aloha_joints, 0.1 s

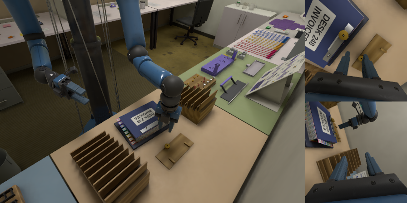R joints -11 -34 120 84 -32 10, 387 -39 208, 74 67 -10, 15 -2 99, 50. L joints 6 20 84 0 -104 -47, 551 268 97, 0 0 -100, 66 75 0, 35. Torso joints 794. Base. Camera 936 42 656, -68 27 -68, 33 94 5
[0.108, 0.343, 1.473, -0.004, -1.817, -0.828, 0.37, -0.188, -0.585, 2.098, 1.474, -0.552, 0.170, 0.53, 0.794, 0.000, 0.000, 0.000]

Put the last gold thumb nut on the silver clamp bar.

[0.095, 0.441, 1.295, -0.003, -1.727, -0.666, 0.37, -0.188, -0.587, 2.099, 1.477, -0.552, 0.167, 0.53, 0.794, 0.000, 0.000, 0.000]
